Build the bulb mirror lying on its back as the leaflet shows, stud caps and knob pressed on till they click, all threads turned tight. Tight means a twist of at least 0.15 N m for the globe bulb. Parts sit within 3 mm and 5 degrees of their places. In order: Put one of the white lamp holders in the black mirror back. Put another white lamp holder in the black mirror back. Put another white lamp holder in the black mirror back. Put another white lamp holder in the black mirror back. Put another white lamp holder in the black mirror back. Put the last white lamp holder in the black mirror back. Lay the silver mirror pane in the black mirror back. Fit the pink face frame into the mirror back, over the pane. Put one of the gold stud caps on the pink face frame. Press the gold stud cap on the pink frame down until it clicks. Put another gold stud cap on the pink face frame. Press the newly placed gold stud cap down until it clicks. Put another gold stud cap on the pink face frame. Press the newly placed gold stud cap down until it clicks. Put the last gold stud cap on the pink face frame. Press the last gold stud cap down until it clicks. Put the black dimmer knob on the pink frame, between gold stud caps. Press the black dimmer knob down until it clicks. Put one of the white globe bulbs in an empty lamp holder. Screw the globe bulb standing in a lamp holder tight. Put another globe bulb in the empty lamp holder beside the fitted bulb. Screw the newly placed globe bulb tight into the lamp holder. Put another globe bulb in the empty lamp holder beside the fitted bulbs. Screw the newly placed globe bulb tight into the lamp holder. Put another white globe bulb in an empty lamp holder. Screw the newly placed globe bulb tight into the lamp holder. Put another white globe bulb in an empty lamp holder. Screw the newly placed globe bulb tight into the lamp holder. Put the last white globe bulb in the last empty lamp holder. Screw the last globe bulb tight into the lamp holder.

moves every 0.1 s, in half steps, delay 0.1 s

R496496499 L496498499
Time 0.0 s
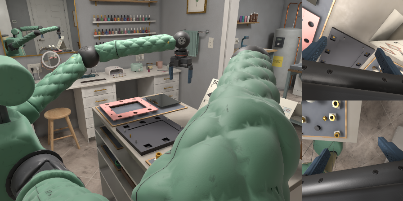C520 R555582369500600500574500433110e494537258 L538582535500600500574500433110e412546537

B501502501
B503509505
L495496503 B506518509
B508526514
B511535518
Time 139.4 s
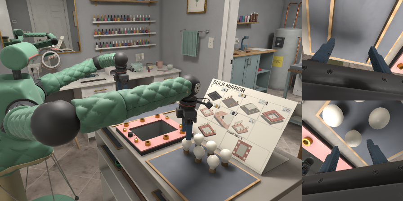C520 R536618449500600500509500400063e436561370 L453611572500600500553500415078e390579679

hold
hold
R497498501
hold
hold
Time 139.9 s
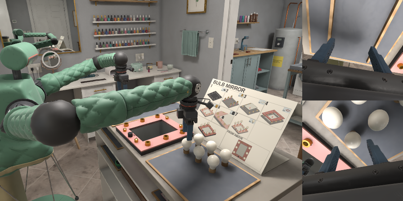C520 R536618449500600500509500400063e436561370 L453611572500600500553500415078e390579679

hold
hold
R496516501
R496536499e517518507
R496546499
R498544499
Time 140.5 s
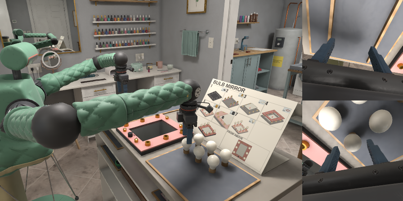C520 R536625449500600500509500400063e437564369 L453611572500600500553500415078e390579679

R497536501
R496528501500500500475
R496514501
R497502501
hold
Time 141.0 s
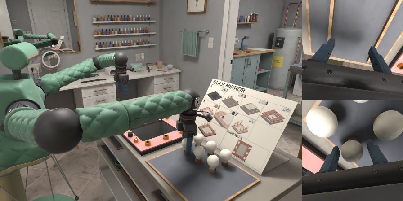C520 R536632449500600500509500400044e437566369 L453611572500600500553500415078e390579679

hold
hold
R497492501
R496474501
R493456508
R483456539
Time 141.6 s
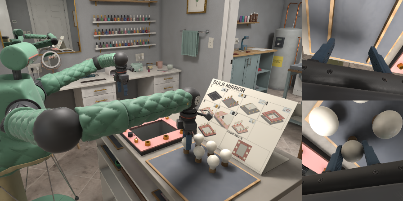C520 R536628449500600500509500400043e437564369 L453611572500600500553500415078e390579679

R473470569500494500500e528476538
R467482582500456500500e531484540
R467490582500414500500e533490540
R468492578500394500500e533492540
R468490578500390500500e535492543
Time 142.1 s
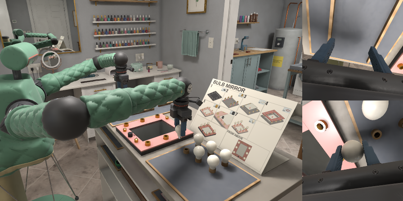C520 R529624469500600500557500418043e442560376 L453611572500600500553500415078e390579679

R468490578502392501500e535492543
R468490578502392501500e536494545
R468492578500392500500e537494548
R468492578500392500500e536496550
R468490580500390500500e538498552
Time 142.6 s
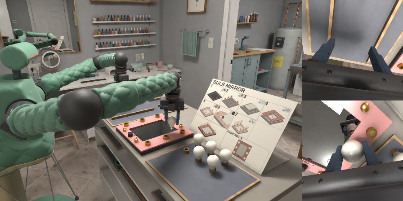C520 R522622490500600500600500504043e449557386 L453611572500600500553500415078e390579679

R469490576500392500500e530482556
R468490578500388500500e528470562
R468490578500392500500
R468490578502392501500
R469494576502392501500
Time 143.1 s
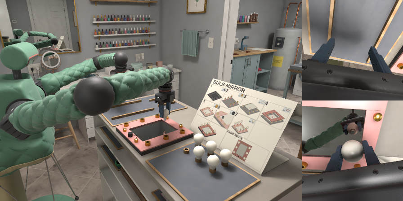C520 R514620510500600500551500586043e456552398 L453611572500600500553500415078e391579679

R469492576500390500500e538510558
R469492576500388500500e528488568
R473496571500390500500e525484567
R475498563502392501500
R480508544502390501500
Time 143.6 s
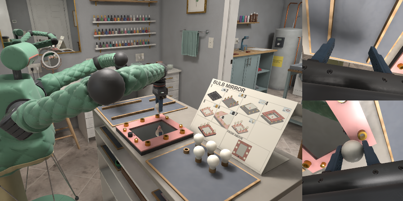C520 R508620529500600500454500589043e462550412 L453611572500600500553500415078e391578679

R488516524500398500500
R494510511500434500500
hold
R496494501502496501500
hold
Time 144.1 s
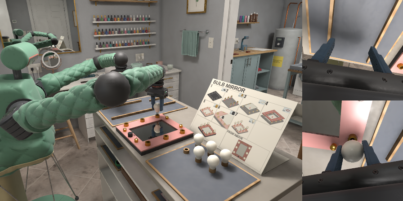C520 R507623532499600500418500557043e464553414 L453611572500600500553500415078e391578679

hold
hold
hold
R500506500
R500512500
R498512499
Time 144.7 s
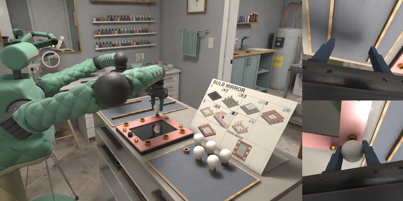C520 R507624532499600500418499557043e464554414 L453611572500600500553500415078e391579679

R498508499e511516510
R498504499e511516510
R497502501499508497500
R496500501499546497500
R496500499500588500500
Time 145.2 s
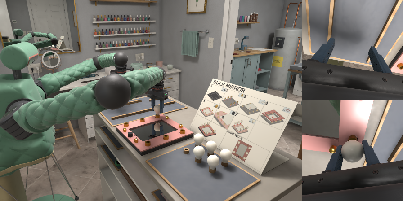C520 R507626532500600500426500568043e465554414 L453611572500600500553500415078e391578679

R496500499500610500500e498482518
R496500501498614499500
R497500501497616501500
R496500501499614502500e497476522
R496500501500612500500
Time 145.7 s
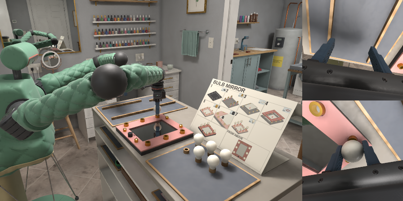C520 R507626532500600500519500598043e462546416 L453611572500600500553500415078e391579679

R496500501498616499500
R496500501498618499500e495470530
R496500501500614500500
R496500501500614500500
R497500501499614502500
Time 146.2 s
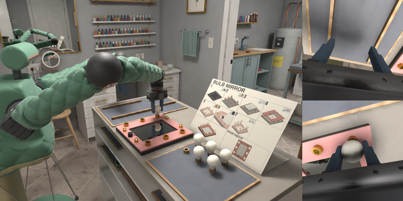C520 R507626532500600501595499532043e457536420 L453611572500600500553500415078e391579679

R497500501499614502500
R496500501500616500500
R496500501498616499500
R497500503499616502500
R497500501499616502500e499482535
